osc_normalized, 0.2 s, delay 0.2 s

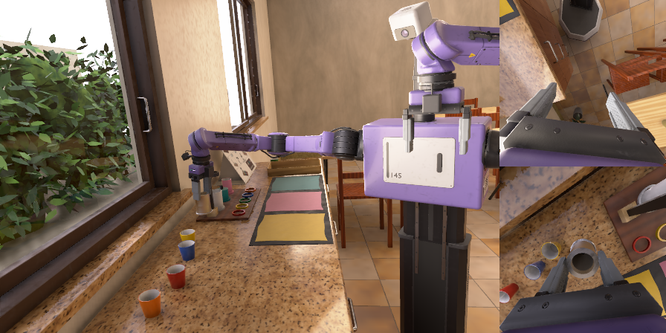R 387 -692 164, 2 -14 -99, -98 -18 0, 55. L 411 106 375, 0 0 -100, 0 100 0, 94. Base. Camera 1218 272 543, -74 -63 -23, -63 77 -10

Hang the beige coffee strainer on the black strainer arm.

[0.002, 0.003, -0.016, 0.000, 0.000, 0.000, -0.07, 0.000, 0.000, 0.000, 0.000, 0.000, 0.000, -1.00, 0.000, 0.000, 0.000]
